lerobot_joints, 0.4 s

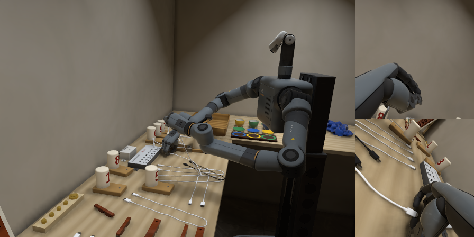R joints 44 53 -65 100 48 -39 13, 609 -116 2, 11 -6 -99, 67 74 3, 12, tips 17 27 108, 26 66 109, 6 43 75, -13 40 67. L joints 14 53 -30 110 -13 4 114, 599 103 260, 32 -87 -37, -83 -6 -56, 0, tips 19 -43 122, 24 -55 123, 6 -55 125, -14 -44 56. Torso joints 695. Base. Camera 574 1329 607, 0 -97 -26, -100 0 3
{"right_j1.pos": 43.9, "right_j2.pos": 53.0, "right_j3.pos": -65.5, "right_j4.pos": 99.6, "right_j5.pos": 48.1, "right_j6.pos": -38.7, "right_j7.pos": 12.8, "right_grip.pos": 12, "right_thumb_x.pos": 17.0, "right_thumb_y.pos": 26.7, "right_thumb_z.pos": 107.6, "right_index_x.pos": 25.7, "right_index_y.pos": 66.4, "right_index_z.pos": 109.2, "right_middle_x.pos": 5.6, "right_middle_y.pos": 43.4, "right_middle_z.pos": 75.1, "right_ring_x.pos": -13.1, "right_ring_y.pos": 40.0, "right_ring_z.pos": 66.7, "left_j1.pos": 14.1, "left_j2.pos": 53.5, "left_j3.pos": -29.9, "left_j4.pos": 109.8, "left_j5.pos": -12.8, "left_j6.pos": 4.1, "left_j7.pos": 113.9, "left_grip.pos": 0, "left_thumb_x.pos": 19.1, "left_thumb_y.pos": -42.5, "left_thumb_z.pos": 122.2, "left_index_x.pos": 24.2, "left_index_y.pos": -54.9, "left_index_z.pos": 123.3, "left_middle_x.pos": 5.6, "left_middle_y.pos": -55.2, "left_middle_z.pos": 125.4, "left_ring_x.pos": -13.6, "left_ring_y.pos": -43.5, "left_ring_z.pos": 55.9, "t1.pos": 694.6, "forward.pos": 0.0, "left.pos": 0.0, "turn_left.pos": 0.0}

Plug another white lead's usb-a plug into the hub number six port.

{"right_j1.pos": 43.8, "right_j2.pos": 52.7, "right_j3.pos": -65.6, "right_j4.pos": 99.3, "right_j5.pos": 47.9, "right_j6.pos": -38.5, "right_j7.pos": 12.8, "right_grip.pos": 12, "right_thumb_x.pos": 17.1, "right_thumb_y.pos": 26.5, "right_thumb_z.pos": 107.6, "right_index_x.pos": 25.4, "right_index_y.pos": 66.5, "right_index_z.pos": 109.1, "right_middle_x.pos": 5.6, "right_middle_y.pos": 43.4, "right_middle_z.pos": 74.7, "right_ring_x.pos": -13.3, "right_ring_y.pos": 40.6, "right_ring_z.pos": 66.6, "left_j1.pos": 14.1, "left_j2.pos": 53.5, "left_j3.pos": -29.9, "left_j4.pos": 109.8, "left_j5.pos": -12.8, "left_j6.pos": 4.1, "left_j7.pos": 113.9, "left_grip.pos": 0, "left_thumb_x.pos": 19.8, "left_thumb_y.pos": -59.2, "left_thumb_z.pos": 115.1, "left_index_x.pos": 24.2, "left_index_y.pos": -48.7, "left_index_z.pos": 121.1, "left_middle_x.pos": 5.6, "left_middle_y.pos": -41.5, "left_middle_z.pos": 118.4, "left_ring_x.pos": -13.5, "left_ring_y.pos": -43.1, "left_ring_z.pos": 56.3, "t1.pos": 694.5, "forward.pos": 0.0, "left.pos": 0.0, "turn_left.pos": 0.0}
